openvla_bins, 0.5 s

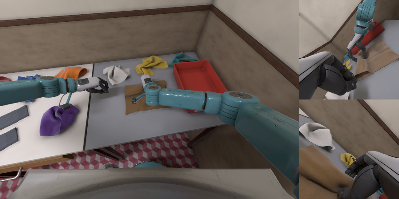R -25 -79 677, -6 19 98, -15 -97 18, 35, tips 15 22 124, 21 71 125, 4 73 125. L -227 -45 596, 35 28 89, -80 59 13, 0, tips 13 -40 124, 22 -48 125, 4 -50 125. Base. Head 0 57. Camera 555, 0 -54 -84

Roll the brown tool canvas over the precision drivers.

128 130 125 152 125 130 77 128 130 128 128 127 128 128 127 128 128 128 128 128 128 128 0 127 129 128 128 128 128 128 128 128 128 128 128 128 128
